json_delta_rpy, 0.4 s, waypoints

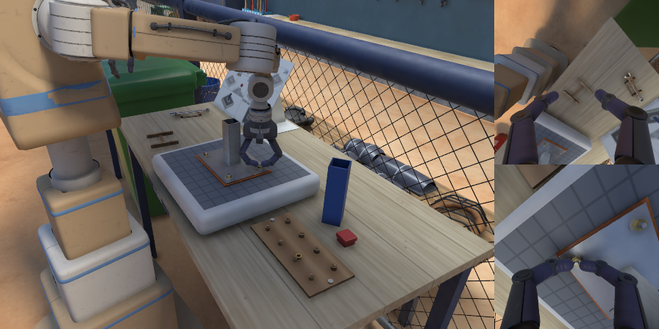R 428 -267 79, 0 0 -100, -72 69 0, 7, tips 0 -12 130, 0 11 131. L 293 311 251, 0 -1 -100, 84 55 0, 57, tips 0 37 146, 0 -36 146. Base. Camera -156 -947 599, 54 68 -50, 78 -62 -1

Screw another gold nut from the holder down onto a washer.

{"right": {"position": {"x": -0.4, "y": -0.5, "z": -0.2}, "rotation": {"roll": 0.0, "pitch": 0.1, "yaw": 7.6}, "thumb": {"thumb_x": 0.0, "thumb_y": -1.5, "thumb_z": 0.0}, "index": {"index_x": 0.0, "index_y": 0.5, "index_z": 0.0}}, "left": {"position": {"x": 0.1, "y": -0.1, "z": 0.1}, "thumb": {"thumb_x": 0.0, "thumb_y": 0.2, "thumb_z": 0.0}, "index": {"index_x": 0.0, "index_y": -0.3, "index_z": 0.0}}}
